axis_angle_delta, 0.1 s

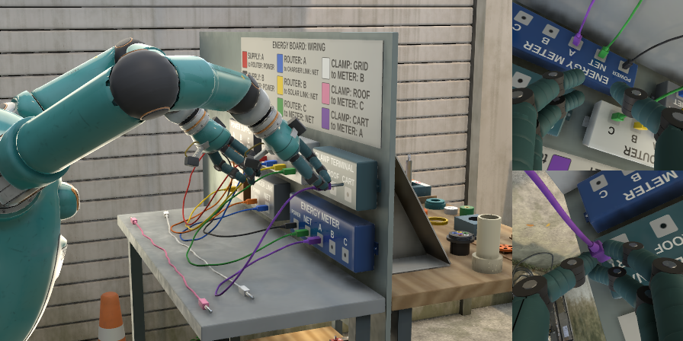R 603 -257 229, 69 2 -73, 26 93 27, 0, tips 0 -9 145, 12 12 147, -12 -2 142. L 525 -62 209, 67 0 -74, -30 92 -26, 24, tips 0 21 145, 12 -20 147, -12 -20 147. Base. Camera 27 -1455 510, 34 92 -19, 94 -35 -1

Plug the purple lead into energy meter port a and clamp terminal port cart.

right position: 0.3 1.4 -1.8; rotation: -0.01 -0.58 -0.82 1.2; thumb: 0.0 1.3 -0.6; index: 0.0 -2.1 -1.0; middle: 0.0 -0.3 -0.1
left position: 0.0 0.0 0.0; gripper: 2.3; thumb: 0.0 0.0 0.0; index: 0.0 0.0 0.0; middle: 0.0 0.0 0.0
